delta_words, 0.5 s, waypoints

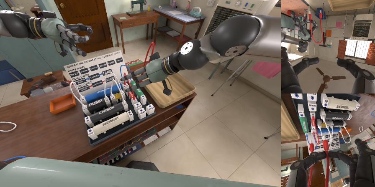R -4 308 339, -61 69 38, -68 -22 -70, 2, tips 0 -12 130, 23 78 145, 0 7 131, -23 78 145. L -188 163 423, 98 18 13, -14 1 99, 42, tips 0 31 129, 23 -103 129, 0 -29 130, -23 -102 129. Base. Head 6 50. Camera 1475, 0 77 63, 100 0 0

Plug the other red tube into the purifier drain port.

R right 5 near 12 cw 19 close 2t500512493i500501500m500483489r500500500 L right 0 tipaway 0 open 1t500500500i500499500m500499500r500500500 B500500500
